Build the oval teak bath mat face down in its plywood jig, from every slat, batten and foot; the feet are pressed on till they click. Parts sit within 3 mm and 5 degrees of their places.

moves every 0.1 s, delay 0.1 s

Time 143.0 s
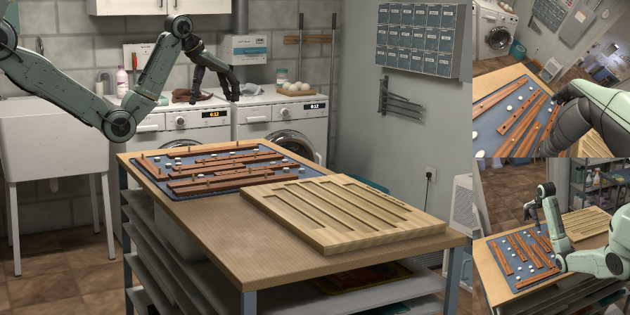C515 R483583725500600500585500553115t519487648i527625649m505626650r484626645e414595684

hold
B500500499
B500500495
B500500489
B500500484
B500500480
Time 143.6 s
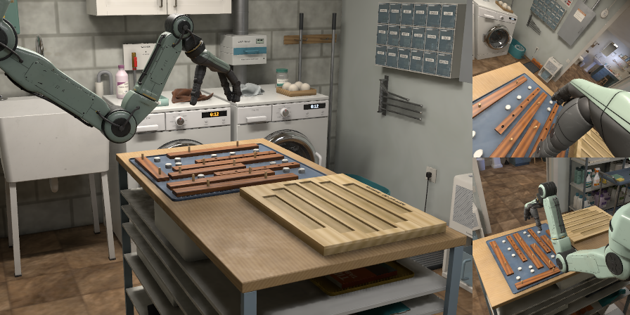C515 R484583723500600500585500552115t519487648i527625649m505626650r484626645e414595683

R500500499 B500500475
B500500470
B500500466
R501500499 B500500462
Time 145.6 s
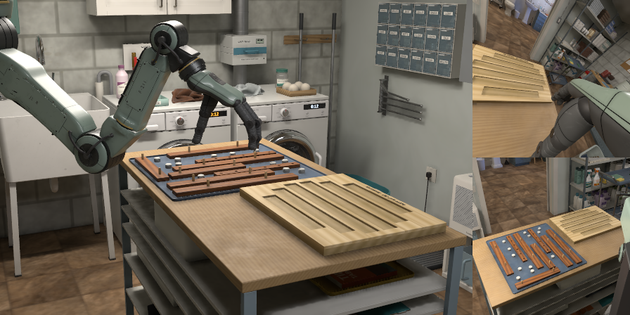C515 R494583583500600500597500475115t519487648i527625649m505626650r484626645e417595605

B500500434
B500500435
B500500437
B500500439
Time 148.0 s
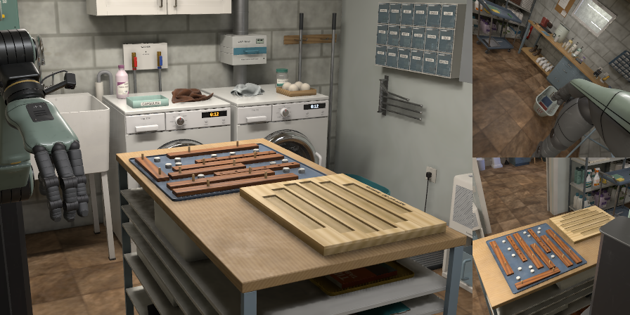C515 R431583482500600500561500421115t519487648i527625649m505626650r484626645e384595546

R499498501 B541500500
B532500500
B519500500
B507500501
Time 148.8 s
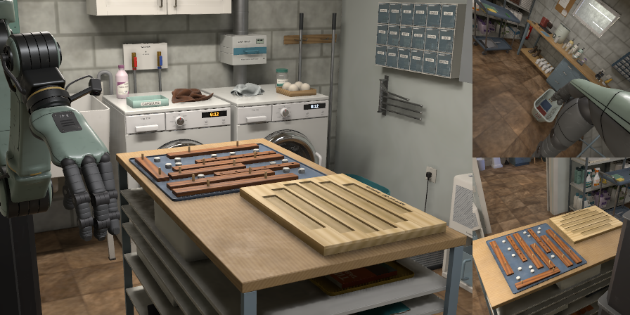C515 R445582467500600500562500422115t519487648i527625649m505626650r484626645e398595531

R502502499 B506500528
R501500501 B508500533
B509500538
B510500543
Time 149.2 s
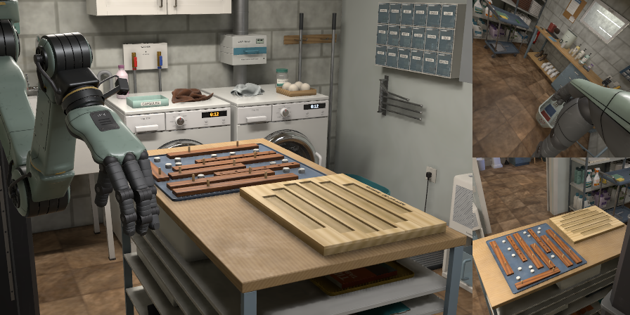C515 R460583474500600500568500427115t519487648i527625649m505626650r484626645e406595534

B510501547
R501500501 B511501551
B512501554
B514501558
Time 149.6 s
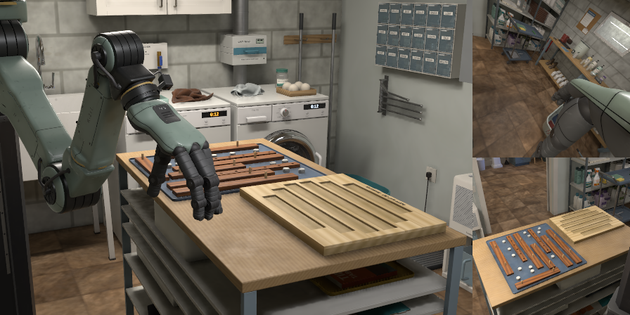C515 R482583489500600500578500438115t519487648i527625649m505626650r484626645e421595540

B514501560
B514501563
B515501565
B516501566
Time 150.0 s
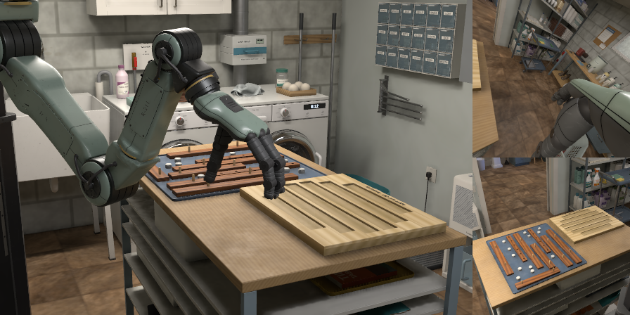C515 R508583512500600500589500454115t519487648i527625649m505626650r484626645e438595551

B515501567
B515501567
B515501567
B515501567
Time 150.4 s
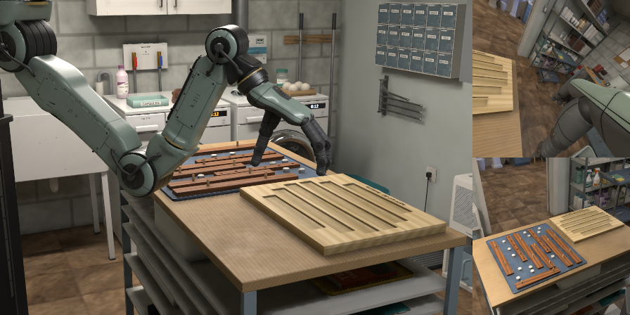C515 R530583544500600500596500473115t519487648i527625649m505626650r484626645e454595567

B515501566
B515501564
B514501562
R500500500 B513501559
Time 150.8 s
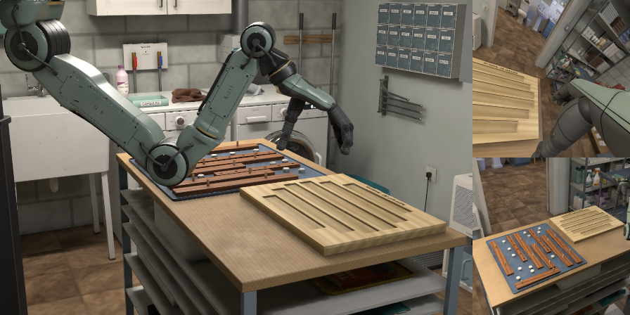C515 R546583579500600500600500494115t519487648i527625649m505626650r484626645e466595585

B513501556
B512501552
B511501549
B510501544
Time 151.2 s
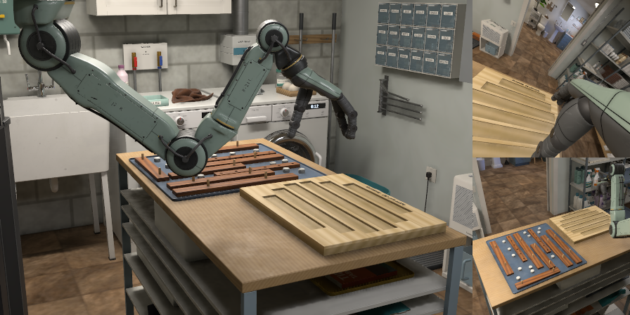C515 R553583611500600500599500512115t519487648i527625649m505626650r484626645e473595603

B509501540
B508501535
R500500499 B507501530
B506501524
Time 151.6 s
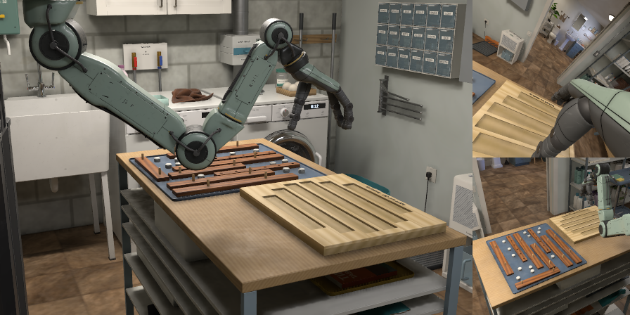C515 R555583634500600500597500524115t519487648i527625649m505626650r484626645e477595617

R500500499 B504501519
B503501513
R499499498 B502501508
hold
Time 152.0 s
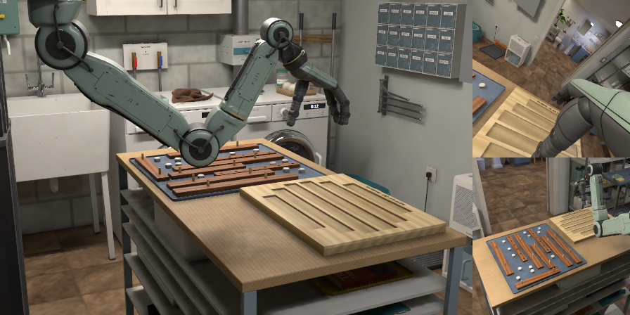C515 R555583645500600500595500530115t519487648i527625649m505626650r484626645e478595623

hold
B500500500
hold
Ri501500500m501500500r500482501
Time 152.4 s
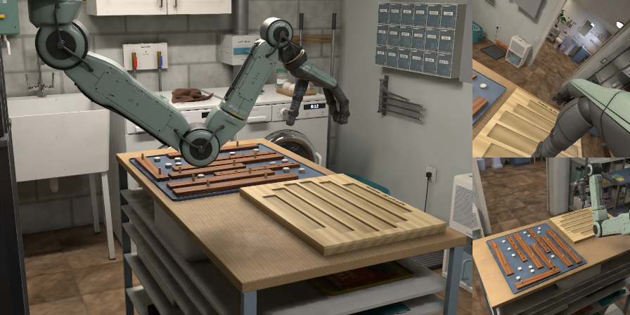C515 R554583646500600500595500530115t519487648i527625649m505626650r484626645e478595623

Ri503500500m502500500r500449490
Rm503500500r502427457
Rr503444438
Rr503476448
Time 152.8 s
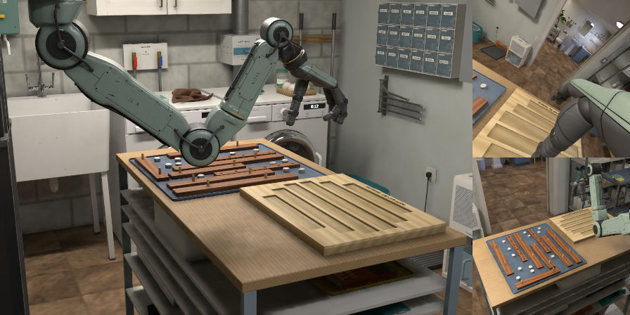C515 R555583646500600500595500530115t519487648i530625649m508626650r485559619e478595623

hold
Rr500500492
hold
R500497500r500500499
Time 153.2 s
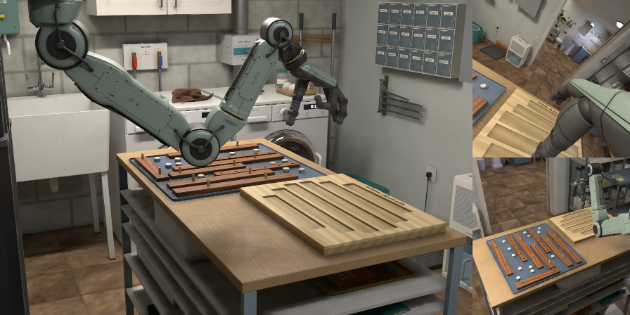C515 R555583646500600500595500530115t519487647i530625649m508626650r487548580e478595623

R500491500e500491500
R500484500e499483500
R500478500e500478500
R499474500e502476501
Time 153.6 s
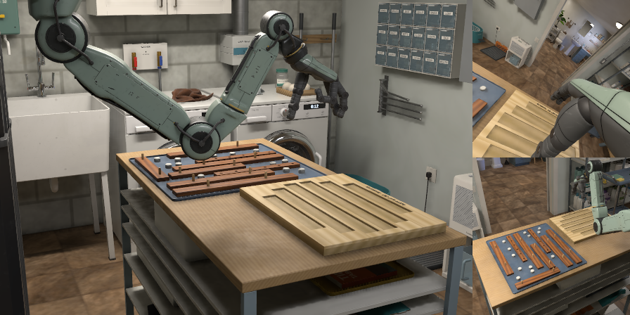C515 R555577646500600500595500530115t519487647i530625649m508626650r487548580e478591623

R500474500e502476501
R500477500e501478500
R500480500e500480500
R500481500e499481500
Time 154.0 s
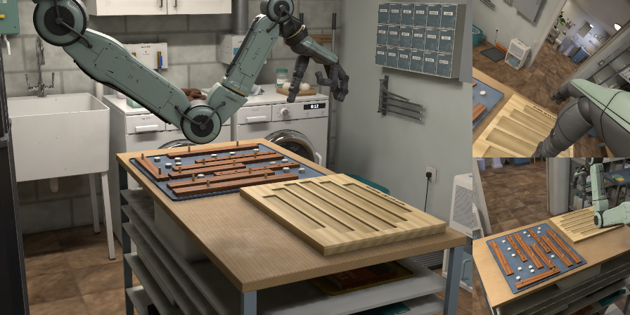C515 R555566646500600500595500530115t519487647i530625649m508626650r487548580e479580623

R500479500e500480500
R500480500e500480500
R500481500e500481500
R500482500e499482500
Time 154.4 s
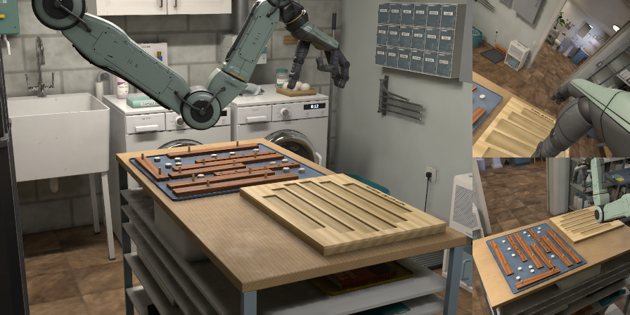C515 R555557646500600500595500530115t519487647i530625649m508626650r487548580e479571623

R500486500e497484500
R500494500e496492500
hold
hold
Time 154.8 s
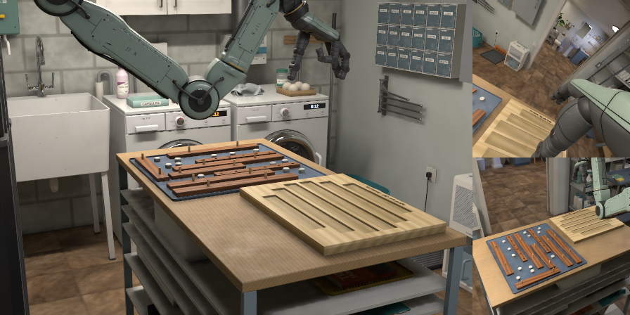C515 R554553646500600500595500530115t519487647i530625649m508626650r487548580e478565623

hold
hold
R493504506t500501500i500496501m500499500
R485510514t500504501i500493501m500496500
